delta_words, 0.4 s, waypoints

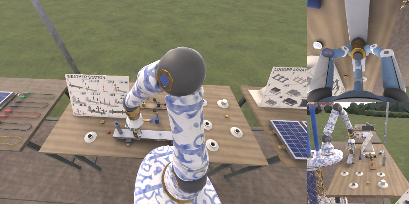R -97 659 333, 0 100 -1, -57 -1 -82, 34, tips 0 -24 146, 21 13 146, -22 13 146. Base. Head -14 50. Camera 755, 0 77 64, 100 0 0

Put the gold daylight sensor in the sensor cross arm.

R right 1 down 15 near 1 tipaway 0 close 15t500515493i481490491m518489491 B500500500 E501500
